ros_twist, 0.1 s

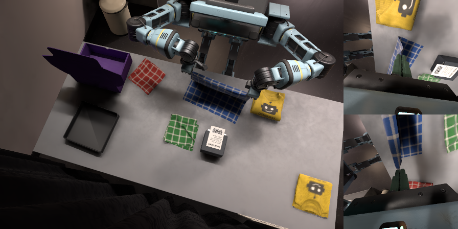R 432 -116 992, -6 4 -100, 99 -12 -7, 1. L 478 208 994, -6 -3 -100, 99 -9 -6, 1. Base. Camera 1026 4 2142, -28 -12 -95, -28 96 -4

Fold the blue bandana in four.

right_twist: {linear: {x: -0.127, y: 0.018, z: 0.028}, angular: {x: -0.11, y: -0.39, z: 0.04}}
right_gripper: {position: 0.000}
left_twist: {linear: {x: -0.131, y: 0.016, z: 0.027}, angular: {x: 0.11, y: -0.38, z: -0.02}}
left_gripper: {position: 0.001}
cmd_vel: {linear: {x: 0.000, y: 0.000}, angular: {z: 0.00}}
